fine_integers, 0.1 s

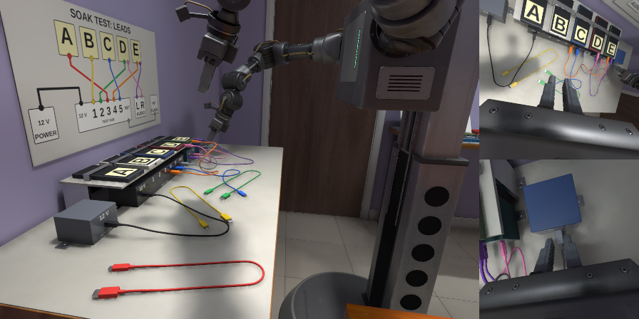R 633 -249 53, 50 0 -87, 0 -100 0, 19. L 502 235 304, 39 -28 -87, 0 -95 31, 14. Base. Camera 314 873 321, 15 -95 -29, -99 -16 2
63277,-24874,5266,30331,-50,8100,1877,50211,23512,30397,27753,852,5700,1382,0,0,0

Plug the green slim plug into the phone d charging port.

61590,-23381,9232,30492,976,8142,2177,50148,23539,30423,27749,854,5707,1382,12,0,1
